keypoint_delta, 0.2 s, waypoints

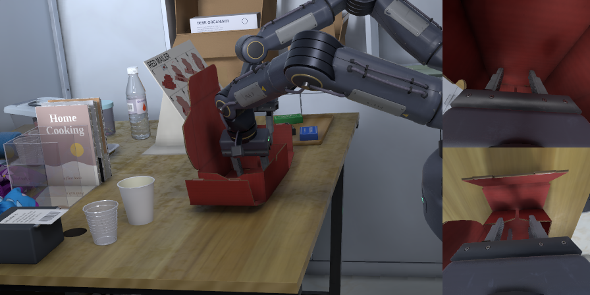R 41 468 1764, -3 100 -7, 96 1 -28, 56. L 25 528 1687, 12 90 41, -96 0 29, 55. Base. Camera 1296, -3 26 96, 100 10 0

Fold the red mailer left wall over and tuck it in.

R498505490500501502508499498 L501508500494499502502500500 B500500500
